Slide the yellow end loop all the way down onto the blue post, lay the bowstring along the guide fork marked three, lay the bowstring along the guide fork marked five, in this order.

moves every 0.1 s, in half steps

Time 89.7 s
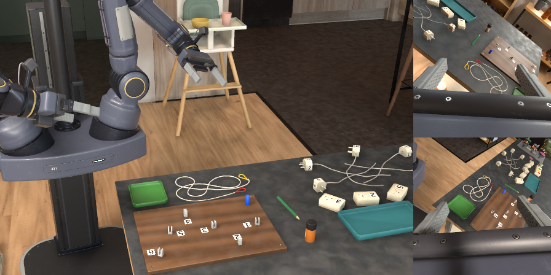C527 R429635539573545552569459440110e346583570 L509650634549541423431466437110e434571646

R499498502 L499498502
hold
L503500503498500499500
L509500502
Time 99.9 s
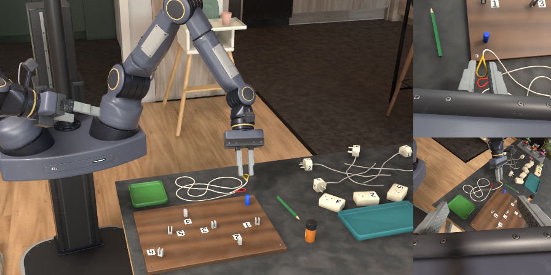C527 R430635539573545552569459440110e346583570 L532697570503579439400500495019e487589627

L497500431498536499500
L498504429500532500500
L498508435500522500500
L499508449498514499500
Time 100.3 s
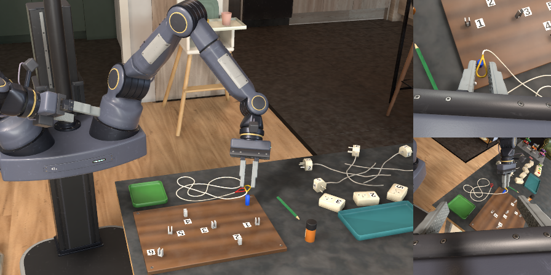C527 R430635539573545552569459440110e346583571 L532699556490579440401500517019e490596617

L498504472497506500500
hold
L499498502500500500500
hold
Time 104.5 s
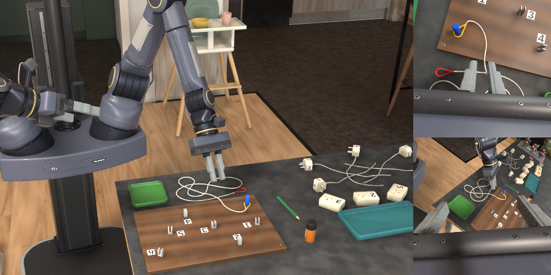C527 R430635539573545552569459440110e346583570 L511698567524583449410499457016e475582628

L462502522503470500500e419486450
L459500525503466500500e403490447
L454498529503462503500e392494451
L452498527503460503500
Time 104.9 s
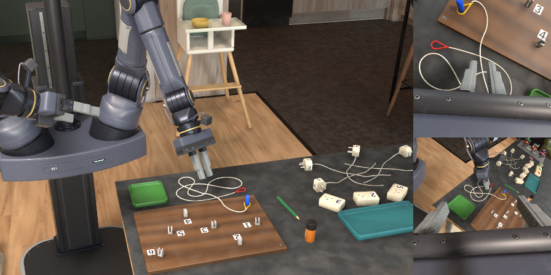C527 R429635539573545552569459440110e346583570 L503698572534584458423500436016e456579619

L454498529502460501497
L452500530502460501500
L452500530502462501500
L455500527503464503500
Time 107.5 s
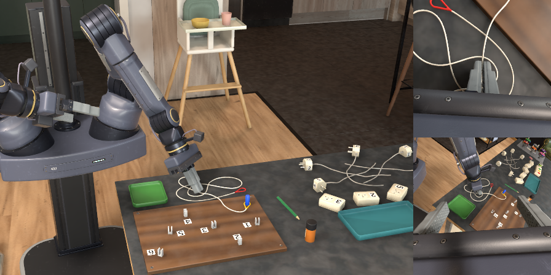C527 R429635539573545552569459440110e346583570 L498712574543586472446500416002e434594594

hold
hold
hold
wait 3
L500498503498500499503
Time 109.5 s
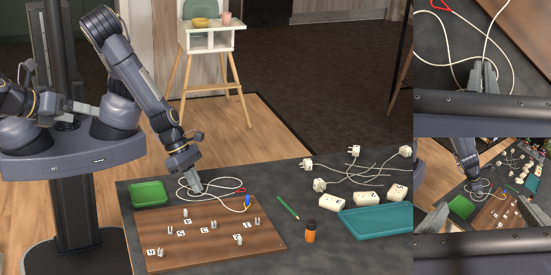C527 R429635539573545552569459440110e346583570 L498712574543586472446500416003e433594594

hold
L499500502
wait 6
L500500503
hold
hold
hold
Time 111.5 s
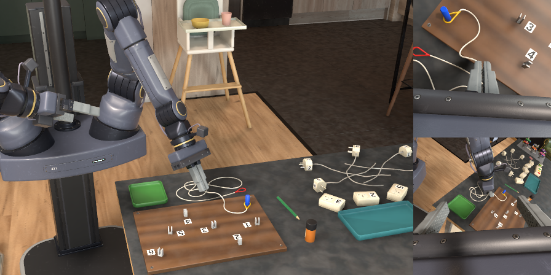C527 R429635539573545552569459440110e346583570 L503701557539583459427501432002e443586603

L519498408492538493500
L518498415493536496500
L515500425494530498500
L514502435494526498500
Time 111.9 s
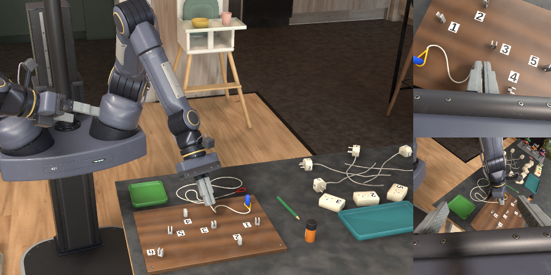C527 R429635539573545552569459440110e346583571 L506701539530580448413500451002e454590601

L511502448494522498500
L507500471
hold
L497498500
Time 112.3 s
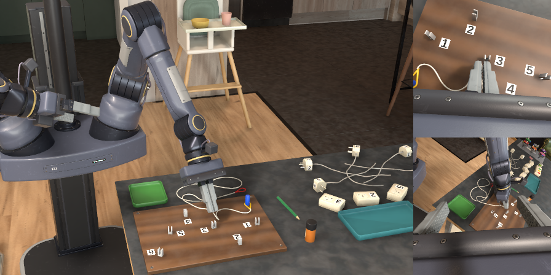C527 R429635539573545552569459440110e346583571 L508702534527578444409500457002e460592599

hold
L499500502500502500500
hold
L501500496498500499500
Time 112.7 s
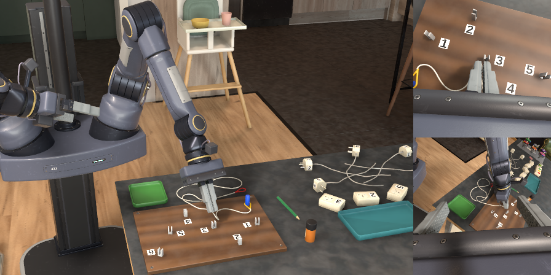C527 R429635539573545552569459440110e346583571 L508702534526578444409500458002e460592599

L502502486496502499500
L504504477494504498500
L508502475493504496500
L505502476493502496500
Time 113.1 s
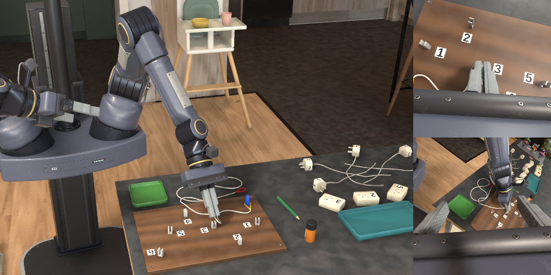C527 R429635539573545552569459440110e346583571 L509703529526576440408500460002e458595595

L503502479494502498500
L502500483496502499500
L501500487
L501502493
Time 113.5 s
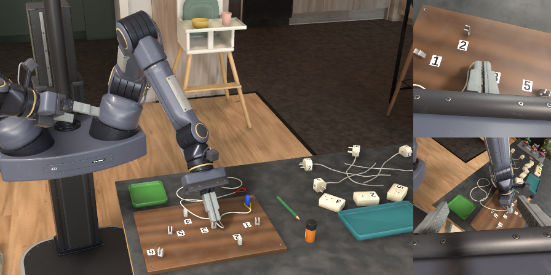C527 R429635539573545552569459440110e346583571 L509703525526574438408500461002e457598592

L501504496
L502506494
L502508494
L502510494
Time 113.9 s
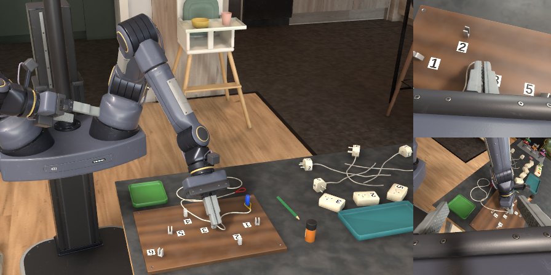C527 R429635539573545552569459440110e346583571 L510705524526574438408500461002e457599591

L502510491
L504510490
L505514488
L505514491
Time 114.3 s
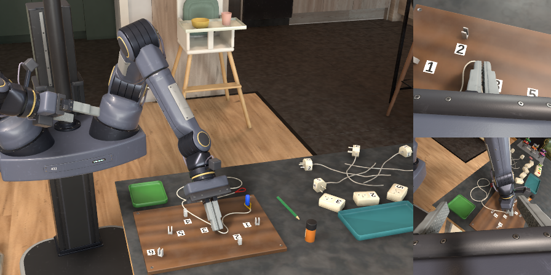C527 R429635539573545552569459440110e346583571 L511708521526574438408500461002e458602589

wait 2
L499498502
hold
L499498502500500500512
hold
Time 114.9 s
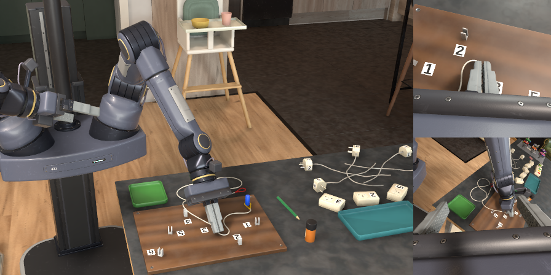C527 R429635539573545552569459440110e346583571 L511709521526574438408500461002e458603588

hold
hold
hold
hold
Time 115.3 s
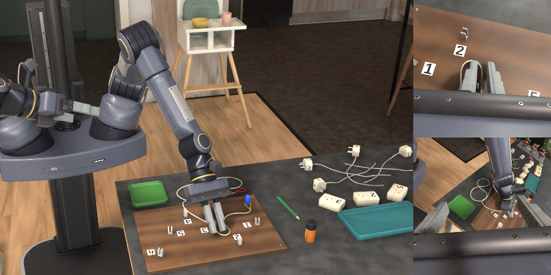C527 R429635539573545552569459440110e346583571 L511709521526574438408500461014e458603588

L499486504500504500500
L496462510502512501500
L493450520503522500500e541458554
L490458536504530501500e536462553
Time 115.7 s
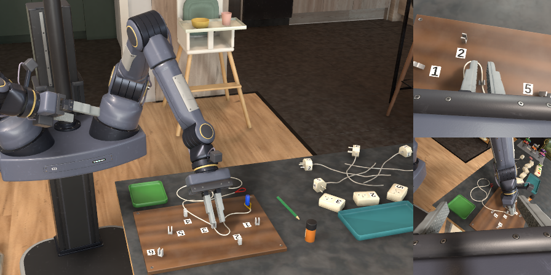C527 R429635539573545552569459440110e346583571 L510701524519575437404501472014e463597595

L484474549506536502500
L481488555506538502500
L481496555506538500500
L483498556506538500500
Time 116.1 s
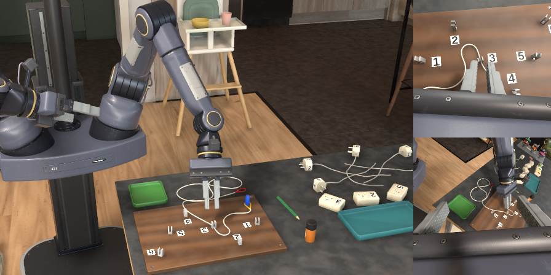C527 R429635539573545552569459440110e346583571 L506699534502578437400501498014e469592603

L481498558507536501500
L481498558507536501500
L480498559506538500500
L483498559506538500500
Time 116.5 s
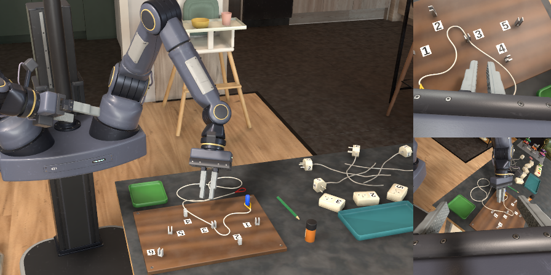C527 R429635539573545552569459440110e346583571 L503699546486580442403500524014e472590608

L481496558506538500500
L481496558507538498500
L481496558505538497500
L483498556505536497500e502496507
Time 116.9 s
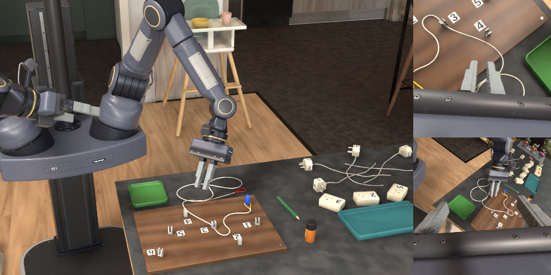C527 R429635539573545552569459440110e346583570 L499698558473583451413501549014e474588612

L483498556505536497500e500498506
L482498554505536497500
L487498542504526498500
L493498520
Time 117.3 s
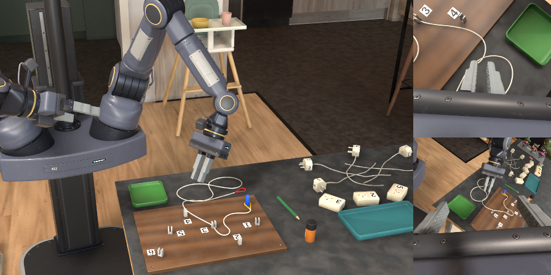C527 R430635539573545552569459440110e346583570 L496698568465585460425500567014e474587614

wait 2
L499498502
hold
L491506495497504503495
L477522480492508506500
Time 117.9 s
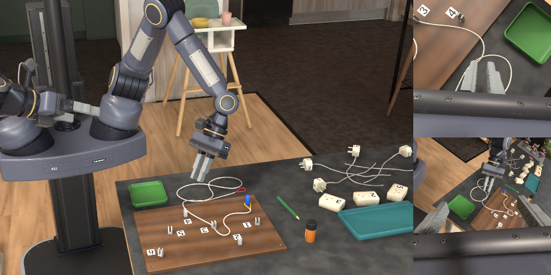C527 R429635539573545552569459440110e346583571 L496699567464584460426500567014e474588614

L464538468488512511500
L461546466487512512500
L467544471488510511500
L479538482
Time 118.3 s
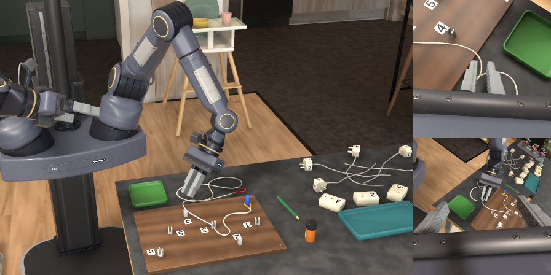C527 R430635539573545552569459440110e346583571 L489708561454578457432500573014e480595607

L490524494497502503500
L496512499
hold
hold
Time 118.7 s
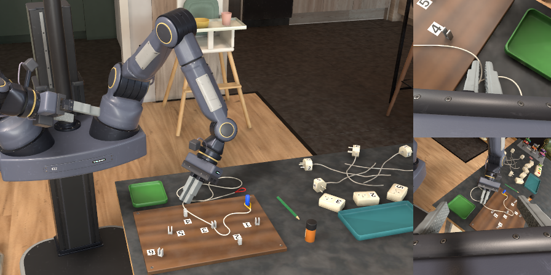C527 R429635539573545552569459440110e346583571 L488711560453577457432500574008e482598605

hold
L499498502500500500503
L499498502500500500503
L499498502500500500503
L499498502500500500503
L499498502498500499495
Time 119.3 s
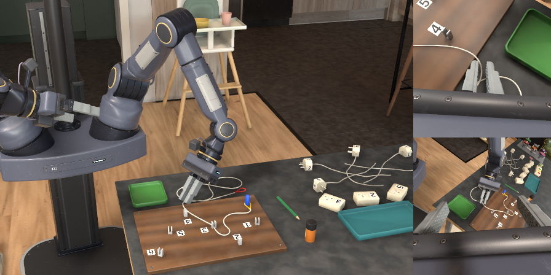C527 R430635539573545552569459440110e346583571 L488711560452577457432500574011e482598605

hold
L499498502500500500500
hold
hold
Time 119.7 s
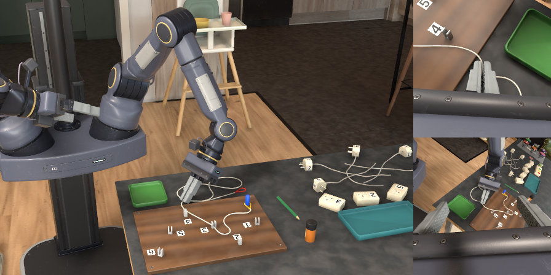C527 R430635539573545552569459440110e346583571 L488711560453577457432500574003e482598605

L499498502500500500497
hold
L499498502500500500506
hold
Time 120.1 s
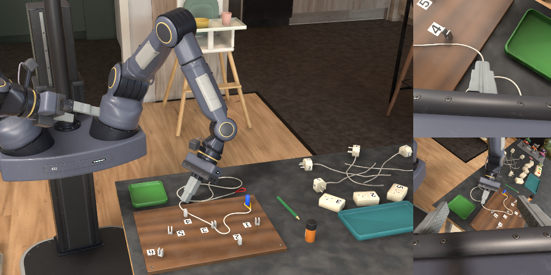C527 R430635539573545552569459440110e346583571 L487711560453577457432500574000e482598605

hold
hold
hold
hold
L502476494500494500500
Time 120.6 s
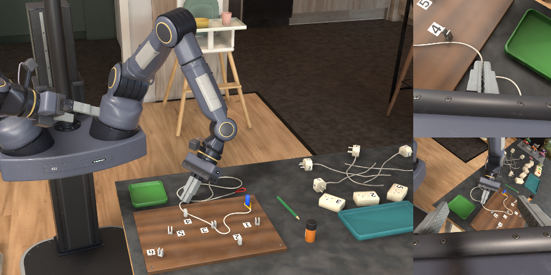C527 R430635539573545552569459440110e346583571 L488711560453577457432500574002e482598605

L503454484500488500500
L505442470498480499500
L504450459498472499500e467472511
L508468448500466500500
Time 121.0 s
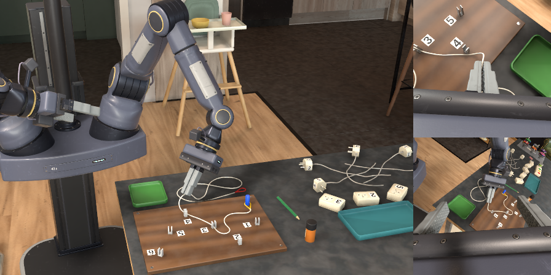C527 R429635539573545552569459440110e346583571 L489700552461577449421500562002e477592609

L507486443500464500500
L509496441500462500500
L505498443500462500500
L498498445498460499500
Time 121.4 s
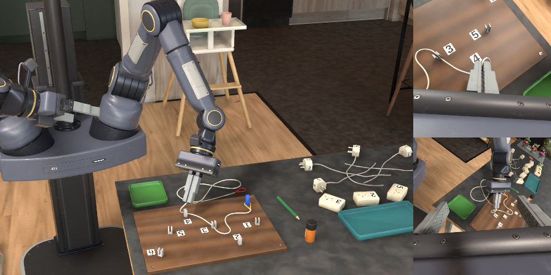C527 R430635539573545552569459440110e346583570 L491700540475577441408500538002e472591607

L485498447498460499500
L472502457500462500500
L465506461500462500500
L464508466498466499500
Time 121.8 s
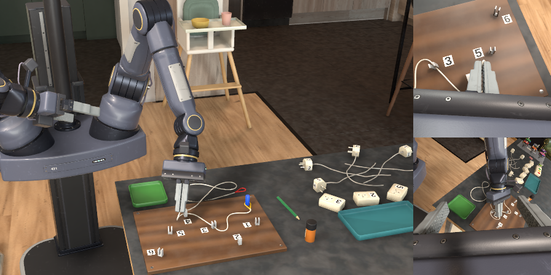C527 R429635539573545552569459440110e346583571 L485701531493577436401500511002e467590605

L467508471498472499500
L482504484500482500500
L493500496
hold
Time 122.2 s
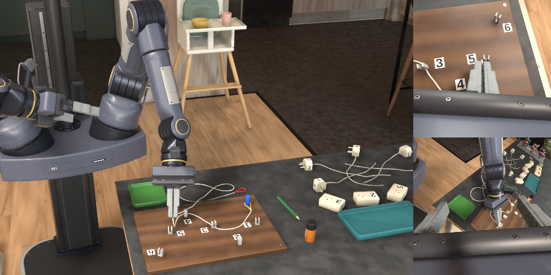C527 R429635539573545552569459440110e346583570 L482702528500577436400500501002e462590602

hold
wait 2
L508476509e503488518
L517450517
L523430523
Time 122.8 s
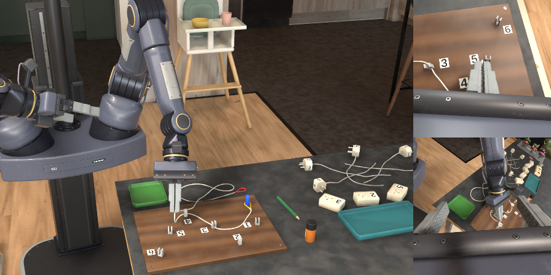C527 R429635539573545552569459440110e346583571 L483697529499577436400500501002e463587607

L526422522
L527418524
L526420525
L524432524
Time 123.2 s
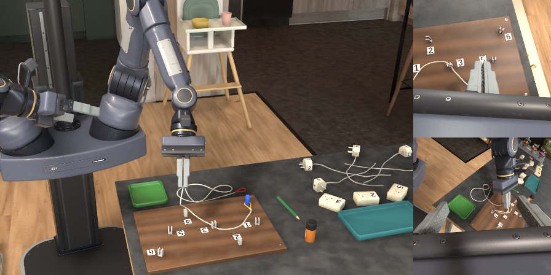C527 R429635539573545552569459440110e346583570 L489681534500576436400500501002e460580619

L518448519
L509470511
L502488504
hold
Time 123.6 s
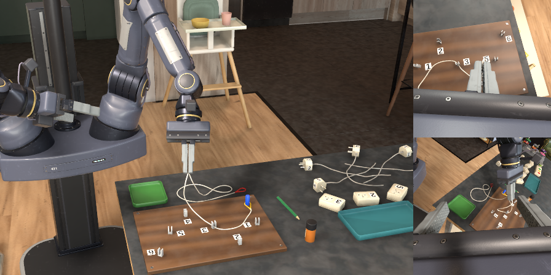C527 R429635539573545552569459440110e346583570 L491674536499577436400500501002e458578623

hold
hold
hold
hold
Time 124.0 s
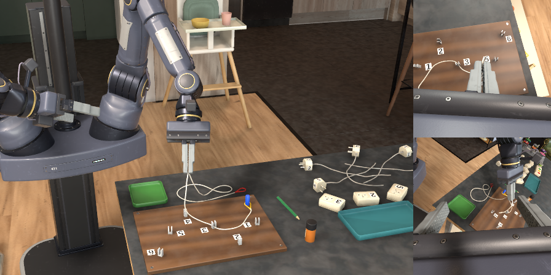C527 R429635539573545552569459440110e346583570 L491674536499577436400500501002e458578623

hold
hold
hold
hold
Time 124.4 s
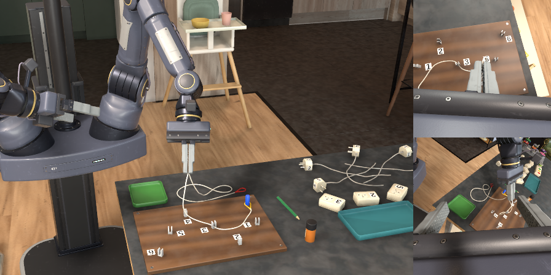C527 R429635539573545552569459440110e346583570 L491674536499577436400500501002e458578623

hold
hold
hold
hold
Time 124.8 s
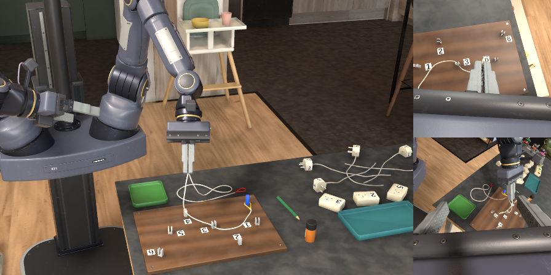C527 R429635539573545552569459440110e346583570 L491674536499577436400500501002e458578623

hold
hold
hold
hold
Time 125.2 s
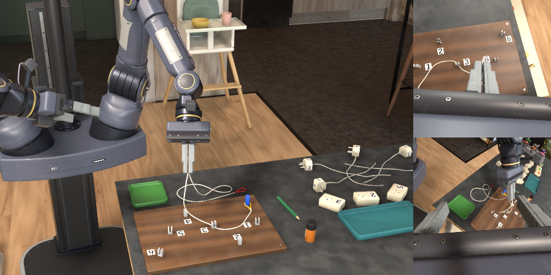C527 R429635539573545552569459440110e346583570 L491674536499577436400500501002e458578623

hold
hold
hold
hold
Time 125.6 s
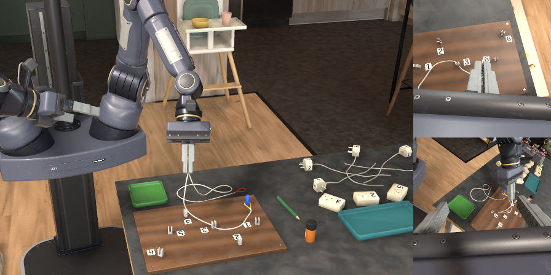C527 R429635539573545552569459440110e346583570 L491674536499577436400500501002e458578623

L502516491500486500500
L504534480500470500500
L504548474500462500500
L505546476498460499500
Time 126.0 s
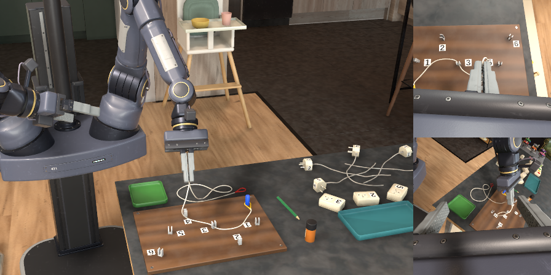C527 R429635539573545552569459440110e346583570 L492680532510577437401500484002e456580617

L507548477498460499500
L504550477500462500500
L495552482502476501500e540528469
L488548487500494500500e583530490
